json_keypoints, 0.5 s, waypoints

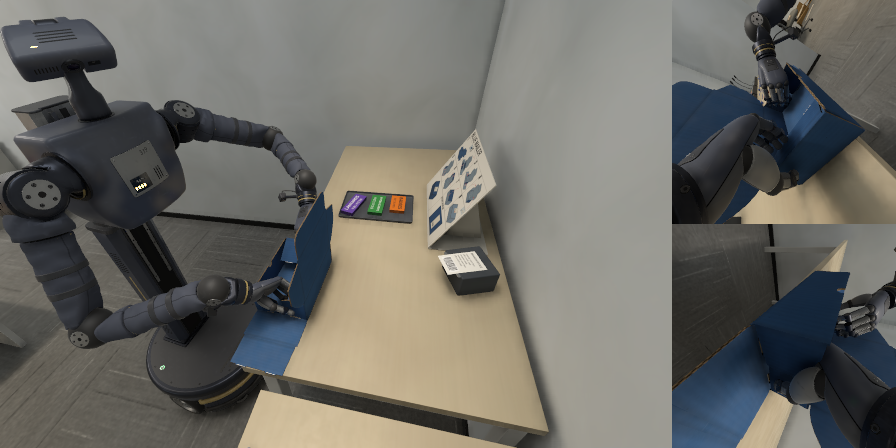R 557 -87 27, 80 -4 -61, -8 98 -17, 0, tips 16 40 124, 23 54 125, 5 51 124, -12 51 120, -27 53 108. L 535 130 66, 40 -16 -90, -1 98 -18, 44, tips 15 -18 124, 21 -79 126, 4 -75 126, -13 -75 122, -28 -78 110. Base. Camera 879 -510 721, -29 73 -62, 94 33 -6
{"right": {"points": [461.3, -82.3, 100.0, 557.5, -96.7, 29.0, 555.9, -77.0, 25.7], "thumb": [16.0, 40.4, 124.3], "index": [22.8, 54.0, 125.1], "middle": [4.7, 51.3, 124.4], "ring": [-11.9, 50.7, 120.0], "little": [-27.0, 53.0, 108.5]}, "left": {"points": [487.0, 149.6, 174.7, 534.5, 161.5, 60.6, 535.4, 98.9, 72.2], "thumb": [14.9, -18.3, 124.1], "index": [20.6, -79.0, 125.7], "middle": [3.9, -74.9, 125.7], "ring": [-12.7, -75.2, 121.8], "little": [-27.8, -77.6, 109.5]}, "base": [0.0, 0.0, 0.000]}

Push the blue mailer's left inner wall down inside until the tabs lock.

{"right": {"points": [461.5, -82.1, 95.8, 557.5, -96.6, 24.6, 555.9, -76.9, 21.3], "thumb": [14.5, 62.1, 114.8], "index": [19.9, 38.7, 118.1], "middle": [4.2, 46.1, 121.8], "ring": [-12.2, 51.0, 120.0], "little": [-26.2, 52.9, 108.6]}, "left": {"points": [485.0, 140.3, 164.0, 531.9, 154.2, 50.8, 533.9, 98.3, 58.9], "thumb": [15.0, -23.0, 124.7], "index": [21.2, -79.5, 125.2], "middle": [4.0, -68.4, 125.7], "ring": [-12.7, -70.7, 121.8], "little": [-27.8, -73.6, 109.5]}}
